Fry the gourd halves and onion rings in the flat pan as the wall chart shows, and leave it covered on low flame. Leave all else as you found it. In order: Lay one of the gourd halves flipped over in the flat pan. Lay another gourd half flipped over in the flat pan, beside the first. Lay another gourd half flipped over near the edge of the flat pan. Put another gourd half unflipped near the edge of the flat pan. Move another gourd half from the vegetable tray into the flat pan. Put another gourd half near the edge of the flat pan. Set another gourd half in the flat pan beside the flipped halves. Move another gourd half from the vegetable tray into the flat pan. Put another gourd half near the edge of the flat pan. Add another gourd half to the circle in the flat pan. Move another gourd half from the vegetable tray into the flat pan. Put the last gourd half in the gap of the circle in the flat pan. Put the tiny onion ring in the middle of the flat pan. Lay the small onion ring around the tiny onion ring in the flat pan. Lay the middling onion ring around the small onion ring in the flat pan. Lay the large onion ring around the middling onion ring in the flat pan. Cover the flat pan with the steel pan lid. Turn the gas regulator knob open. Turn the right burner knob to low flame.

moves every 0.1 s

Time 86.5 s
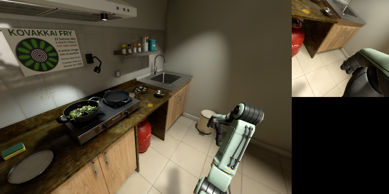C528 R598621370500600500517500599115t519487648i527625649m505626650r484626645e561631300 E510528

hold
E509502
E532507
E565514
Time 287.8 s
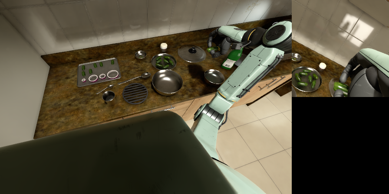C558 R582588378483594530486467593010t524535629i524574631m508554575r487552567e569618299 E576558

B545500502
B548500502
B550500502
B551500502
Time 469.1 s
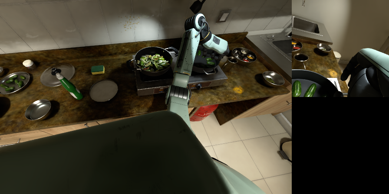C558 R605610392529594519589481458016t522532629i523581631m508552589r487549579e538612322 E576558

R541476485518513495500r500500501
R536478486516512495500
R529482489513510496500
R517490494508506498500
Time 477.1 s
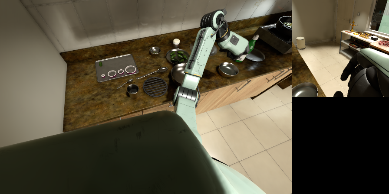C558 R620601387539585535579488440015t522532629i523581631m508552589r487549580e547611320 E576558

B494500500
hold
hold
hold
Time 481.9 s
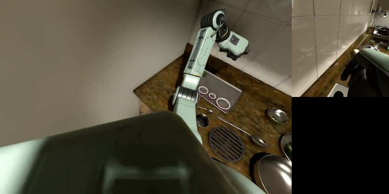C558 R620601387539585535579489440015t522532629i523581631m508552589r487549580e547611320 E576558

R495534510500501503500
R492546513500502504500
R491551515500502504500
R491554516500502504500
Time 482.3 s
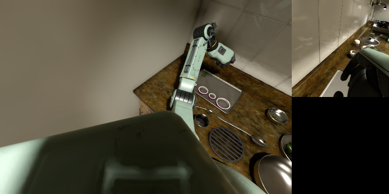C558 R617622393535587534578493438015t522532629i523581631m508552589r487549580e544615318 E576558

R491553515500502505500
R490553514500501505500
R491551514501501504500
R492543512501501503500
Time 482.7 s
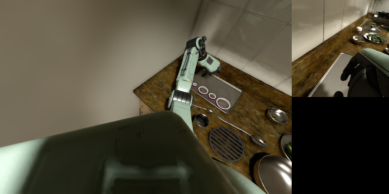C558 R613645400530589533576498435015t522532629i523581631m508552589r487549580e542616318 E576558

R494533508501501503500
R496518504
hold
hold
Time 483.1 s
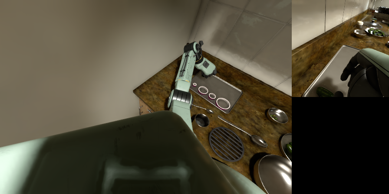C558 R611652401529590533576500435015t522532629i523581631m508552589r487549580e541616319 E576558

R500499500
hold
R502502502
R510512510504499497500
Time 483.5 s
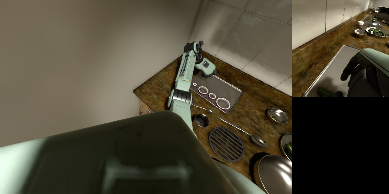C558 R612653403529589534576500435015t522532629i523581631m508552589r487549580e542615319 E576558

R518523517508499495500
R517526516507499495500
R512522511505499497500
R506517505
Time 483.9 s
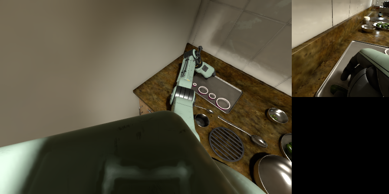C558 R618664409533584542577501436015t522532629i523581631m508552589r487549580e544611320 E576558

R502511502
R500506500
R500503500
hold
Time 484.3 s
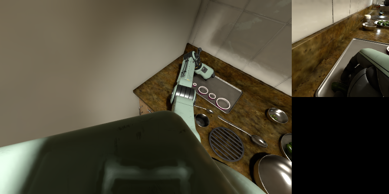C558 R619666409534584542577501436015t522532629i523581631m508552589r487549580e544610321 E576558

hold
Rt500502500i500498500
Rt500505500i501495500
hold
Ri501495500
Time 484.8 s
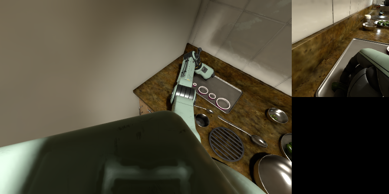C558 R619666409534584543577501436009t522536629i524576631m508552589r487549580e544610321 E576558

R500500499500500499500t500502499i500495500
Ri500495500
Rt500500499i500498500
Rt500500499i500498499m500500499r500500499
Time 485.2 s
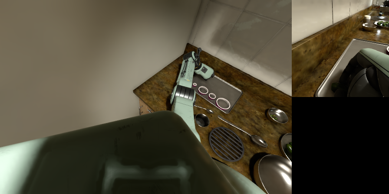C558 R619666409534584542577501436007t522536629i524573631m508552589r487549580e544611321 E576558

R500500499499499501500m500500497r500500497
R499500495495495504500t500502500i500497499r500500496
R498499489492491507500m500500497
R497499487490489508500m500500497r500501498
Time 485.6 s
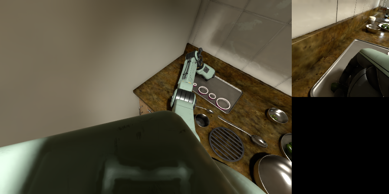C558 R618666406524589538583501444007t523536629i524572631m508552585r487549576e545614318 E576558

R496500487488488507500t500502499r500501498
R496500487488488507500
R496501488489489506500
R498501493493494504500
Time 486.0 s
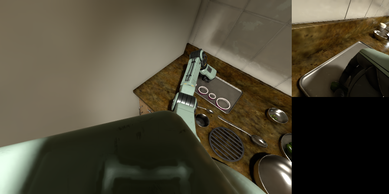C557 R615666400510596525591501458007t523536629i524572631m508552584r487550574e547618315 E576558

R499501498497498501500
hold
R500501500
Ri500499499
Rt500501500i500499500
Rt500499500i500501500
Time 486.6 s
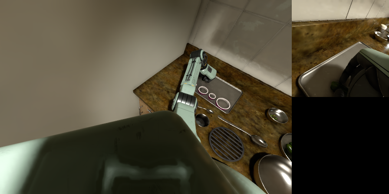C557 R615666400510597524591501459007t523536629i524572631m508552584r487550574e547617316 E576558

hold
Rt500498500i500501500
Ri500502500
Rt500497500i499505500m500500502r500500502
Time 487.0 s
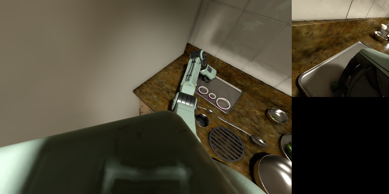C558 R615666400510597524591501459010t523534629i524574631m508552584r487550574e547617316 E576558

Rt500496500i499507500m500500504r500499503
R500499500m500500504r500499504
Rt499500500m500500503r500499503
Rm500500502r500500502
R501501501
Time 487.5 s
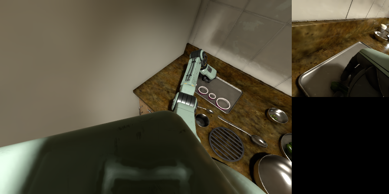C558 R615666400510597524591501459016t522532629i523581631m508552589r487548579e547617316 E576558

R502502502r500500501
R502504502
R500506501
R500504500
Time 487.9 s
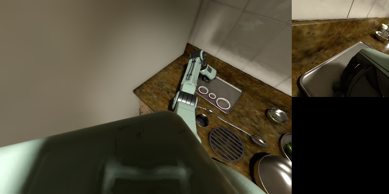C557 R616667401510597524591501459015t522532629i523580630m508552589r487548580e547616316 E576558

hold
hold
Rt501500500
R499504499
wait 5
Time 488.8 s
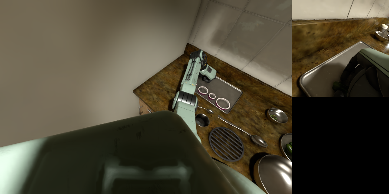C557 R616667401510596524591501459015t523532628i523580630m508552589r487548580e547616316 E576558

Rt499504500i500496500
hold
Ri500496500
Rt500503501i501496501
Rt500499500i500500501
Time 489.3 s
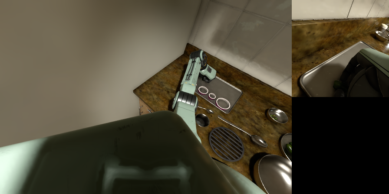C557 R616667401510596524591501459009t523536629i524576631m508552589r487548580e547616316 E576558

Rt500501499i500497499m500500499r500500499
Rt500505497i501494496m500500496r500500496
Rt501509497i502492496
R500499499t501508497m500500496r500500496
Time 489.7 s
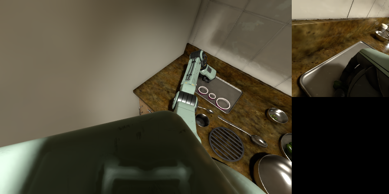C557 R616667401510597524591501459008t523536628i524575630m508552585r487548576e547616316 E576558

R500493499t500509497i501490496m500500496r500500497
R500485500t500508497i500492497m500500496r500500497
R500478500t500505499i500495499m500500496r500500497
R499471500500497500500t501504498i501496499m500500496r500501497
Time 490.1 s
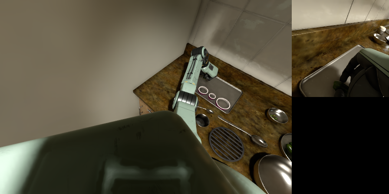C558 R616662400510597524591501459008t522536629i524575630m508552581r487548573e547616316 E576558

R499465500500493500500m500500496r500501497
R499466500500488500500m500501497r500501497
R499471500500484500500t500505498i501495498
R499474500500482499500t500507497i501494497m500502498r500501498
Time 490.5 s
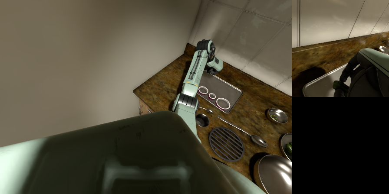C558 R615646401505597526598500478009t523536629i524575631m508553577r487550569e548618314 E576558

R498474500501481499500t500508497i501493497r500502499
R497474500501481500500t500509496i501491496
R498474500500481500500t501510496
R498474499500481500500r499500499
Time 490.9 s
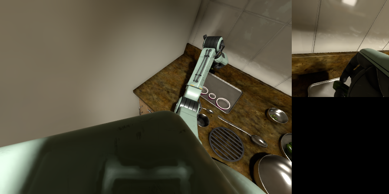C558 R614634401499596526600499507009t522536629i524575631m508554575r487552568e550621311 E576558

R498474499501481499500t501506497i501494497
R498475498501482499500t501504498i501496498
R497476497501482500500t501505498i501495498
R496476497501481500500t500504498i501496498
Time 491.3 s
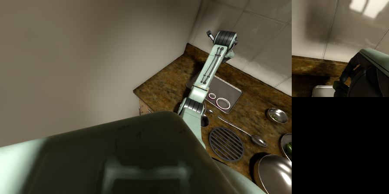C558 R612623400492596526594498535010t523536629i524575631m508554575r486551567e554621309 E576558

R496476495501481500500t500505498i501495498
R496477494502482500500t500504498i500496498
R496478493502482499500t500505498i500495498
R495479492502481499500t500506497i501494497
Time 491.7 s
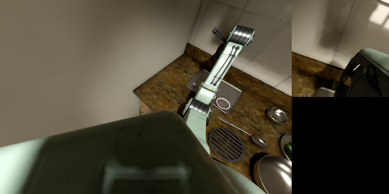C558 R610613397487596525580495560010t523536629i524575631m508554575r486551567e560619308 E576558

R494480490502481500500t500507497i501493497
R494481489502482500500t500508496i501492496
R494482489503482499500t501509496i502491496
R493482488503482499500t501510496i502490495
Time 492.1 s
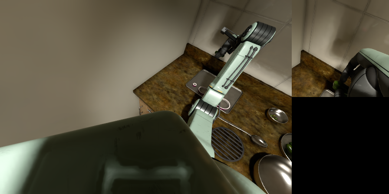C558 R606605392482595525560491580009t523536629i524575631m508554575r486551567e566617305 E576558

R493483487502482499500
R493483486502481499500t501511495i502489495
R492483486503481500500
R492484486503482500500
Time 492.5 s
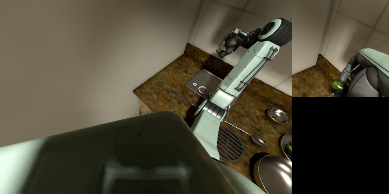C558 R603598386477595523535486593009t523536629i525574631m508554575r486551567e572614302 E576558

R493485487503482499500
R495490491502487500500
R498496496
Rt501509496i501492496
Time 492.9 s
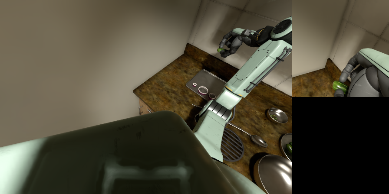C557 R601594383475594521521484596009t523536629i525574631m508554575r486551567e575612301 E576558

Rt500506498i500495498r500501500
hold
B500500498
Rt501505498 B499500493
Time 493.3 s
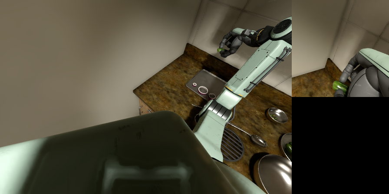C558 R601594383474594521521484596009t522536629i524574631m508554575r486552567e576612301 E576558

B498500486
B498500480
R501499499 B497500474
B496500468
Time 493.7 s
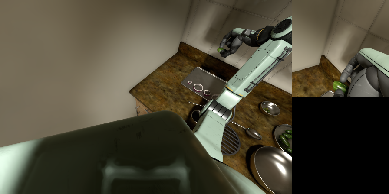C558 R601594383474594521521484596010t523536629i524574631m508554575r486552567e575612302 E576558

R501500499 B495500463
B495500458
R500500499 B495500453
B494500448
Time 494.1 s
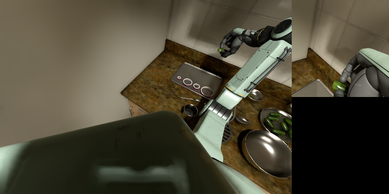C558 R601594383474594521521484596010t523536629i524574631m508554575r486552567e575612302 E576558

B493500444
B493500441
R500499499 B493500438
B492501435
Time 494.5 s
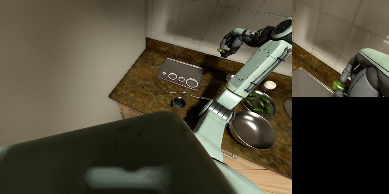C558 R601594383474594521521484596010t523536629i524574631m508554575r486552567e574612303 E576558

B492501433
B492501433
B492501432
B492501432
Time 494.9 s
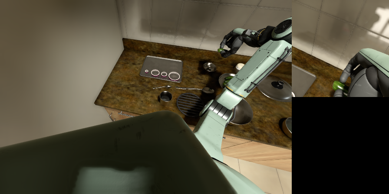C558 R601594383474594521521484596010t523536629i524574631m508554575r486552567e574612303 E576558

R500500500500500499500 B492501432
B492501433
B492501435
B492500438
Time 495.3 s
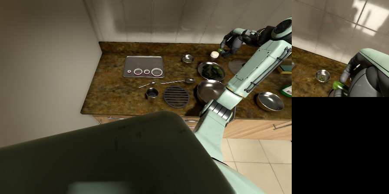C557 R601594383475594521521484596010t523536629i524574631m508554575r486552567e574612303 E576558

B493500440
R499500500 B493500443
B494500446
B494500451
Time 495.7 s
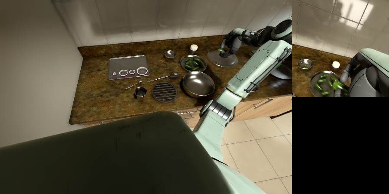C557 R601594383475594521521484596010t523536629i524574631m508554575r486552567e575612302 E576558

B495500456
B495500461
R499500501 B496500466
B497500472
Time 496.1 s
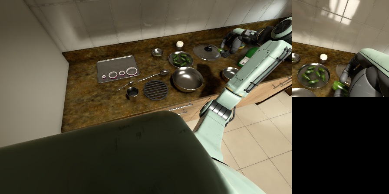C557 R601594383475594521521484596010t523536629i524574631m508554575r486552567e575612302 E576558

B498500479
B498500485
R499500501 B498500490
hold
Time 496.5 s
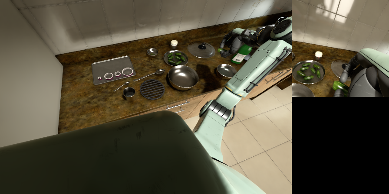C558 R601594383475594521521484596010t523536629i524574631m508554575r486552567e575612301 E576558

hold
hold
hold
hold
hold
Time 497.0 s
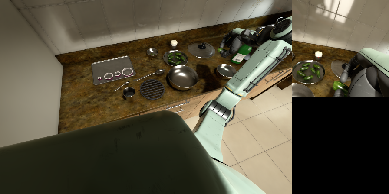C558 R601594383475594521521484596010t523536629i524574631m508554575r486552567e575612301 E576558

B501500500
B503500500
B506500500
B508500500
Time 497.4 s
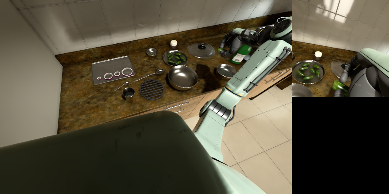C557 R601594383475595521521484596010t523536629i524574631m508554575r486552567e576612301 E576558

B511500501
B514500501
B517500501
B520500501
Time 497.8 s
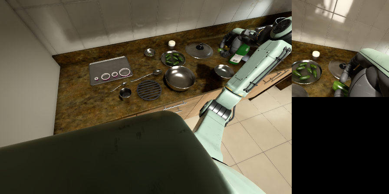C558 R601594383475595521521484596010t523536629i524574631m508554575r486552567e576612301 E576558

B523500501
B525500502
B528500502
B531500502
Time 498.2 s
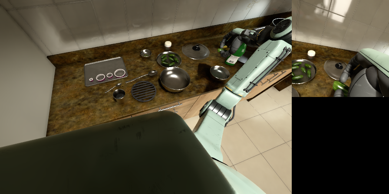C557 R601594383475595521521484596010t523536629i524574631m508554575r486552567e576612301 E576558

B533500502
B535500502
B538500502
B541500502
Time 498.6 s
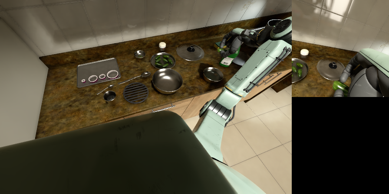C557 R601594383475595521521484596010t523536629i524574631m508554575r486552567e576612301 E576558

B543500503
B544500503
B546500503
B549500503
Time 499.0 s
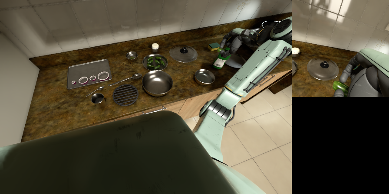C558 R601594383475595521521484596010t523536629i524574631m508554575r486552567e575612301 E576558

B551500503
B552500503
B554500503
B557500504
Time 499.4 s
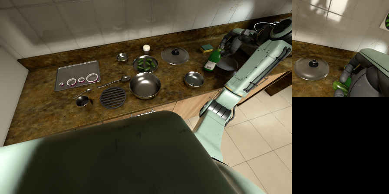C558 R601594383475595521521484596010t523536629i524574631m508554575r486552567e575612301 E576558

B558500504
B559500503
B561500503
B562500504
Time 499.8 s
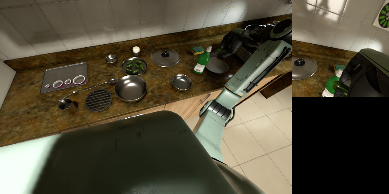C558 R601594383475595521521484596010t523536629i524574631m508554575r486552567e576612301 E576558

B563501504
B564501504
B565500502
B565500502
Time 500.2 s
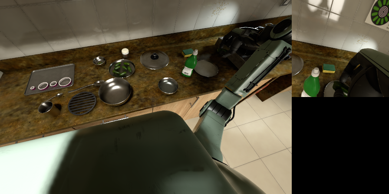C558 R601594383475595521521484596010t523536629i524574631m508554575r486552567e575612301 E576558

B567500504
B568500504
B568500504
B567500504
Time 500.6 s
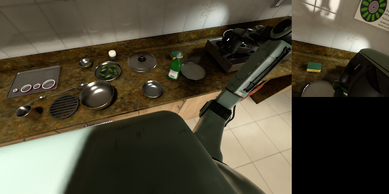C558 R601594383475594521521484596010t523536629i524574631m508554575r486552567e575612301 E576558

B568500504
B569501504
B569501505
B568500502
